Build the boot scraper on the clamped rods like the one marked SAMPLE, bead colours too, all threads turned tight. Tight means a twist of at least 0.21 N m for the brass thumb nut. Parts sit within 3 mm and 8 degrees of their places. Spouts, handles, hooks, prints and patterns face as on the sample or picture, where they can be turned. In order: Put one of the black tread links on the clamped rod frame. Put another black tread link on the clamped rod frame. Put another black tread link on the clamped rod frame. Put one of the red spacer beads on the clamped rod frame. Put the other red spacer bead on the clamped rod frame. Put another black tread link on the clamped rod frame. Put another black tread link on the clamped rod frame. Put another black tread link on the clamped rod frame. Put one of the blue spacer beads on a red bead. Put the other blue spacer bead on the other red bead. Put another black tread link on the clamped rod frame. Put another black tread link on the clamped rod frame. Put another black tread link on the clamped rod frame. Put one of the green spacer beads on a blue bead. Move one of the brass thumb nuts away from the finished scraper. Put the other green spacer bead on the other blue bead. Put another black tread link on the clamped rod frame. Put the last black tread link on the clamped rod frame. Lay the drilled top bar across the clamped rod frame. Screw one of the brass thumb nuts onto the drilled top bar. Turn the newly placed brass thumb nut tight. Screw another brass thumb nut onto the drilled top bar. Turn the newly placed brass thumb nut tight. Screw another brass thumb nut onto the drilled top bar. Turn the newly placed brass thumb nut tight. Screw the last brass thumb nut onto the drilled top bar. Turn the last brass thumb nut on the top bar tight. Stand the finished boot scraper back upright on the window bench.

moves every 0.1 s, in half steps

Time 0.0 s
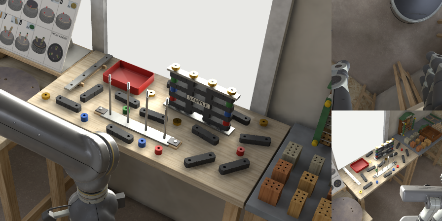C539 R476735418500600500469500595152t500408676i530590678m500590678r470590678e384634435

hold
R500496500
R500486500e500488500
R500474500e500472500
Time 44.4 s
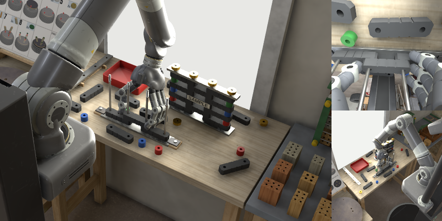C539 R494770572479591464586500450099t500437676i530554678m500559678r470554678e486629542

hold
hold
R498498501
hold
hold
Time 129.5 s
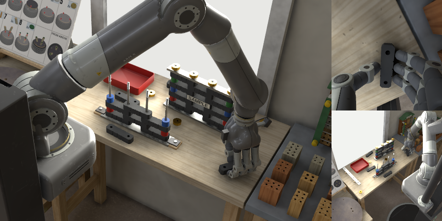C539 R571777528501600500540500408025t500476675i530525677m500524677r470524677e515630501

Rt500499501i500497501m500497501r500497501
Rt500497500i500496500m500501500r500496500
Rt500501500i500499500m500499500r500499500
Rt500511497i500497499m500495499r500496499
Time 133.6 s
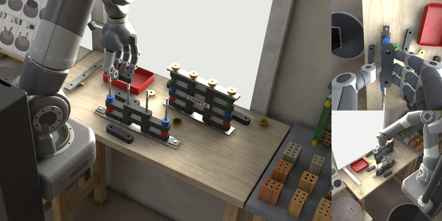C539 R477731580501600504549496587020t500478675i530522678m500522678r470521678e470597504

R503512500
R500510500
R500510500
R500508500
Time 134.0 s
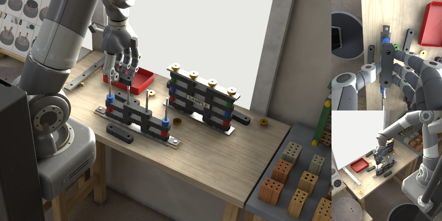C539 R477734580501600503550496587020t500478675i530522678m500522678r470521678e472598506

hold
hold
R500528500
R500560500
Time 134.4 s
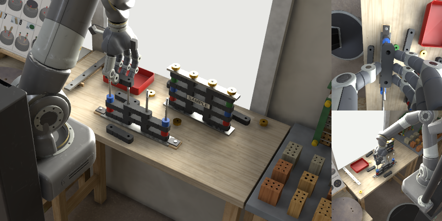C539 R477737580501600504550496587020t500478675i530522678m500522678r470521678e473599507

R500576500
R500572500
R500558500
R500540500
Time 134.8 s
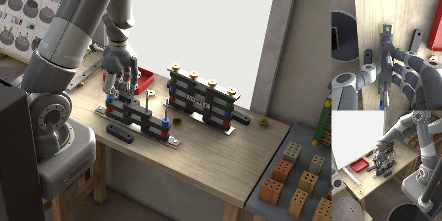C539 R477752580501600503550497587020t500478675i530522678m500522678r470521678e479605517

R500520500
hold
hold
Rt500506498i500497499m500496499r500497499
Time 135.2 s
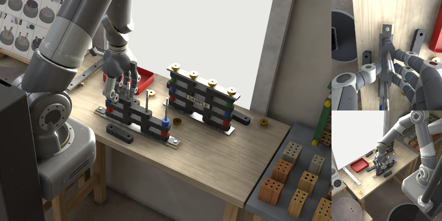C539 R477755580501600503550496587021t500478675i530522678m500522678r470521678e480607519

Rt500499500i500499500m500499500r500499500
Rt500498500i500501500m500502500r500501500
Rt500497500i500503500m500503500r500503500
Rt500497500i500504500m500504500r500504500
Rt500494500i500506500m500506500r500506500
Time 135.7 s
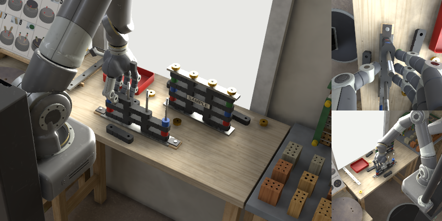C539 R477755580501600504550496587028t500474676i530525678m500525678r470525678e480607519

Ri500504500
hold
Rt500498500
hold
R500480500e501494484
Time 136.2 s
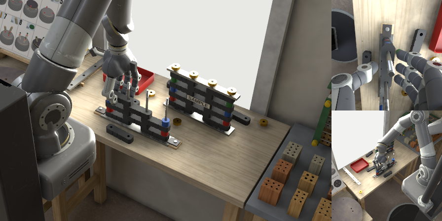C539 R477755580501600504550496587036t500469676i530529678m500529678r470529678e480607519

R500446500
R500416497
R499396498
R500414500498500501500
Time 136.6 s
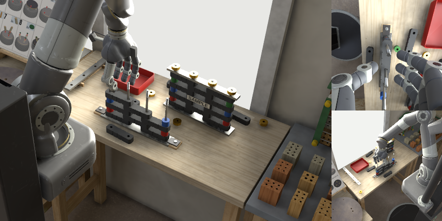C539 R477738580502600504549496587037t500469676i530529678m500529678r470529678e474599508

R500460500
hold
hold
hold
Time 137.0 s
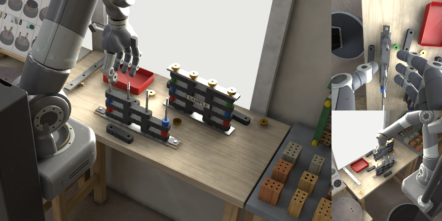C539 R477733580501600503550497587037t500469676i530529678m500529678r470529678e472597505

R501482502500518500500t500492500i500508500m500508500r500508500
R502468506500540500500t500483500i500517500m500516500r500517500
R502472513498552501500t500476500i500524500m500523500r500523500
R504484519498558501500t500473500i500526500m500526500r500526500
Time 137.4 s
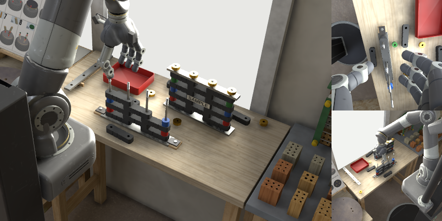C539 R478728582502600503570497571064t500456676i530543678m500543679r470543679e468596504

R506496525498564501500t500474500i500525500m500525500r500525500
R504502526498566501500e506510525
R504508526500566500500m500508499e510512527
R506512525500566500500r500503499
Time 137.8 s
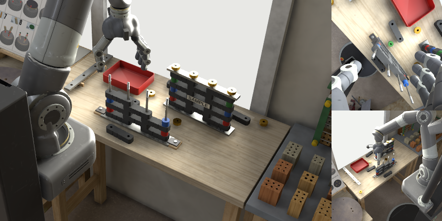C539 R479728587502600501596498528112t500432676i530567678m500567679r470567679e469598510

R506514525500564500500
R506514525500564500500
R506514525501566502500
R507518530501564502500
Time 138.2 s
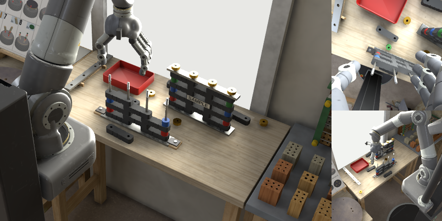C539 R480731593501600500597499478114t500430676i530568678m500568678r470568678e469601517

R510524537500556500500
R510534545500546500500
R509550543502532499500
R508564534502518499500
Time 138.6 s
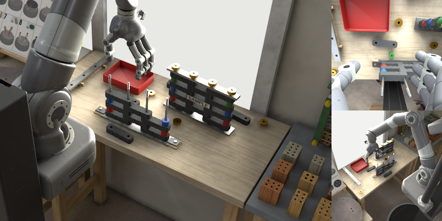C539 R482739602500600499583499445114t500430676i530568678m500568678r470568678e471607527

R505574524e526544546
R503580515
R502578506503500500500
R501568502
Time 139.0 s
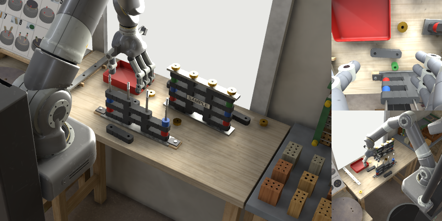C539 R483757606500600499581500442114t500430676i530568678m500568678r470568678e476617537

R500556500
R500544500
R499524498
hold
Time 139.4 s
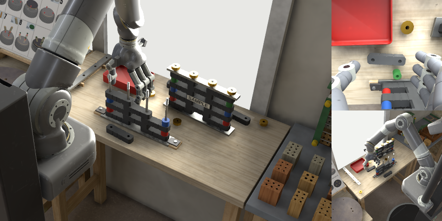C539 R483767606500600500581500442114t500430676i530568678m500568678r470568678e477622542

hold
hold
R501516502
R501534502
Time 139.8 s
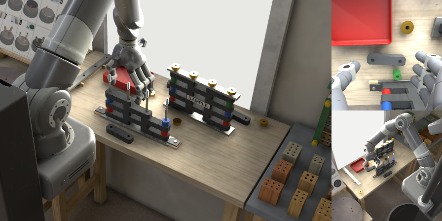C539 R483768606500600500581500442114t500430676i530568678m500568678r470568678e477623542

R501540502
R500536500
R499528498
R500518500
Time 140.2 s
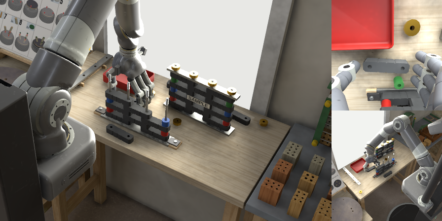C539 R483776606500600500581500442114t500430676i530568678m500568678r470568678e478628546

R502508499
R502502499
hold
hold
Rt500507500i500492500m500492500r500491500
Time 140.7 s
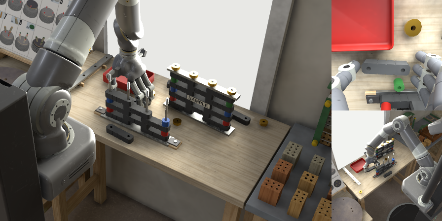C539 R483777606500600500581500442114t500430676i530568678m500568678r470568678e478629547

Ri500489500m500489500r500489500
Rm500495500r500495500
Rt500501500i500496500m500496500r500496500
Rt500497500i500501500m500499500r500499500
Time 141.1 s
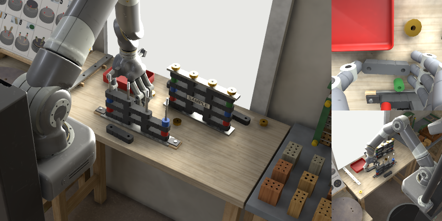C539 R483777606500600500581500442101t500435676i530558678m500559678r470559678e478629547

Rt500503500i500499500m500496500r500496500
Rt500508500i500496500m500494500r500494500
Rt500513500i500492500m500491500r500491500
Rt500513500i500492500m500490500r500492500
Rt500511500i500494500m500489500r500494500
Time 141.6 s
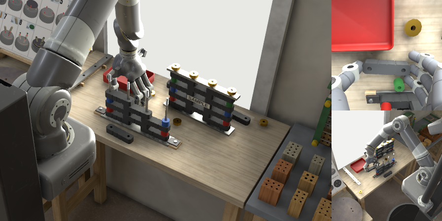C539 R483777606500600500581500442096t500439676i530552678m500559678r470551678e478629547

R500480500t500507500m500490500r500497500
R500446500t500504500i500500499m500491500r500501500e497468472
R500412500500498500500t500502500i500502500m500492500e494450458
R499392498t500501500i500503500m500493500r500503500e487440448
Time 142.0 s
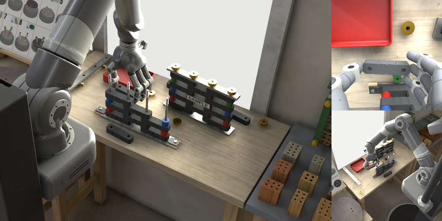C539 R483766606500600500582500442096t500439676i530550678m500559678r470549678e477622541

R504384492500498500500t500501500e485438442
R510384480498496501500t500501500i500502500e483440436
R522394462498496501500t500501500m500494500e485444429
R535410440498496501500r500501500e488446422
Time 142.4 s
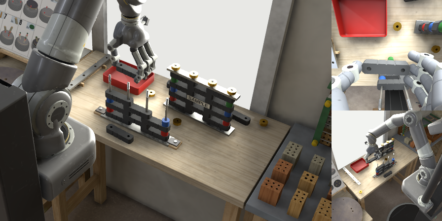C539 R486741602500600501583500444097t500437676i530552678m500558678r470551678e473608527

R545426423498494501500i500501500m500495500e487450421
R552440412e485456422
R553448407498496501500r500501500e482462424
R554452404497496500500t500501500e475468429
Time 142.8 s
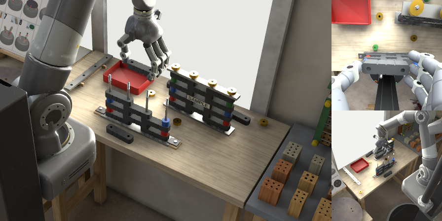C539 R497727583500600501585500447098t500437676i530553678m500558678r470552678e469598509

R553466407497496500500
R551490413i500501500
R539518434498498501500
R521540465
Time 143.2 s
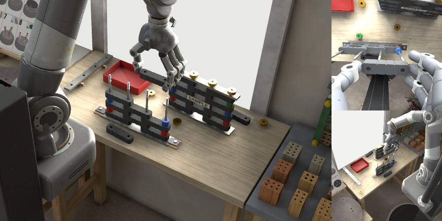C539 R507724565500600501586500449098t500436676i530553678m500557678r470552678e466594498

R508538487
R502518496
hold
R500498500
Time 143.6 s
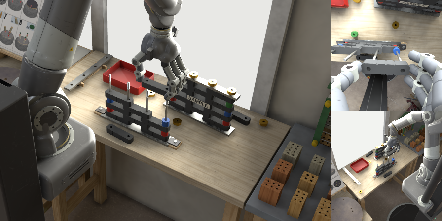C539 R508729563500600500586500449098t500436676i530553678m500557678r470552678e469595500

hold
hold
R503510498497498500500
R505518496
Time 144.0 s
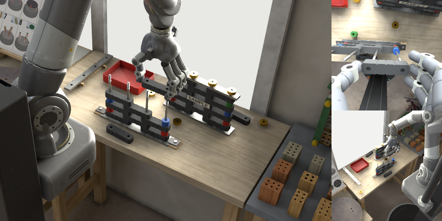C539 R509730563500600499587499450098t500436676i530553678m500557678r470552678e469595500

R504518499498500501500
R502512499
R499510498
R499512498
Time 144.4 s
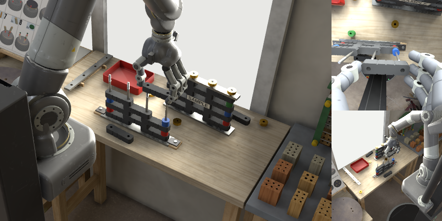C539 R509733562500600498587499450098t500436676i530553678m500557678r470552678e472597502

hold
hold
hold
R500530500
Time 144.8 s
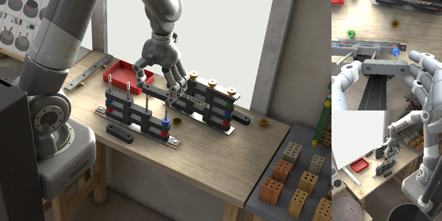C539 R509734562500600498587499450098t500436676i530553678m500557678r470552678e472597502

R501560502
R501574502
R500574500
R499560498
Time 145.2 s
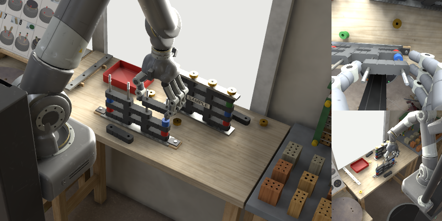C539 R509749562499600498587499450098t500436676i530553678m500557678r470552678e480603510

R499542498e523518518
R499520498e514510505
hold
hold
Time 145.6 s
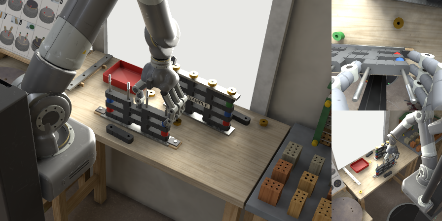C539 R509755562500600498587499450098t500436676i530553678m500557678r470552678e483606512

hold
Rm500497500
Rt500501500m500499500
R500500500t500499500i500501500m500501500r500501500
Rt500498500i500503500m500502500r500503500
Rt500496500i500504500m500503500r500504500
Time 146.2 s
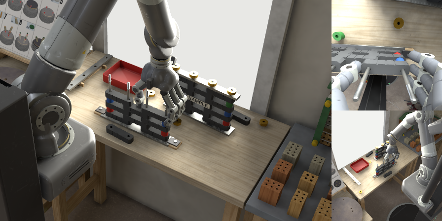C539 R509755562500600498587499450101t500434676i530555678m500559678r470554678e483605512

Rt500495500i500505500m500504500r500505500
Rt500492500i500512500m500509500r500514500
Rt500496500i500511500
Rt500499500m500505500
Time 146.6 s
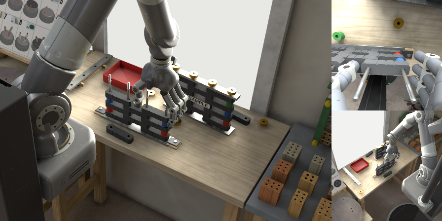C539 R509755562500600498587499450115t500428676i530566678m500567678r470566678e483606512

hold
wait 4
R500496500
R500478500
R500456500
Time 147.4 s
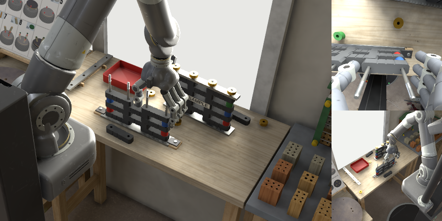C539 R509753562500600498587499450115t500430676i530568678m500568678r470568678e482604511

R500438500
R500428500
R500426500
R497428500500498500500
